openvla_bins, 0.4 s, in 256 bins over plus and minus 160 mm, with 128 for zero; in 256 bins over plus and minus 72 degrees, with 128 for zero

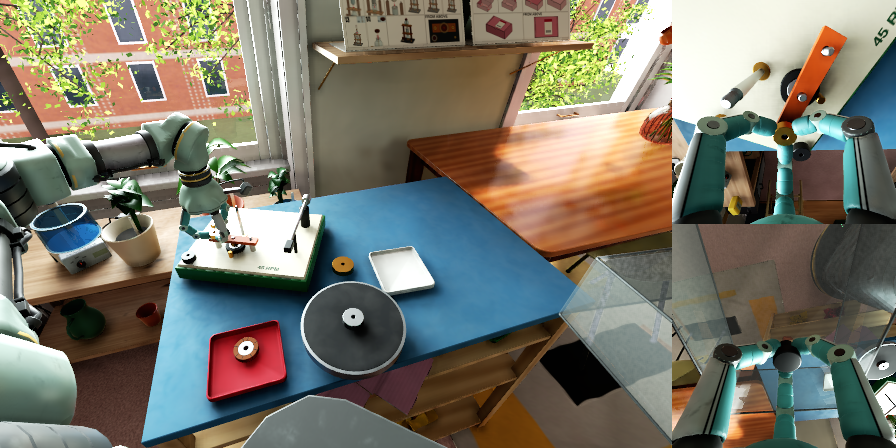R 456 107 236, 0 79 62, -91 -25 32, 15, tips 0 -13 144, 14 10 144, -13 10 145. L -282 28 698, 0 79 62, 72 43 -55, 20, tips 0 19 132, 15 -9 132, -16 -8 132. Base. Head 24 38. Camera 533, 0 -79 -62

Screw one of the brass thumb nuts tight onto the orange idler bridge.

128 128 128 128 128 128 74 128 128 128 128 128 128 128 128 128 128 128 128 128 114 117 45 128 134 130 136 123 132 119 123 132 128 128 128 128 128
